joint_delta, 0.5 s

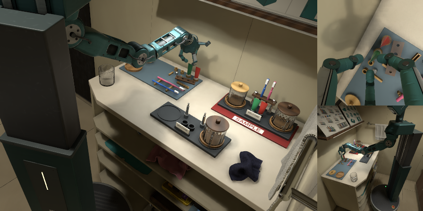R joints 34 52 50 10 -41 169, 669 -381 119, 32 -16 -93, -83 42 -36, 32, tips 0 -25 152, 21 12 153, -21 12 152. Torso joints 688. Base. Camera -616 -427 821, 77 12 -63, 22 -97 8

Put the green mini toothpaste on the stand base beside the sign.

R503495483524518474501t500500500i501500500m500500500 B500500500
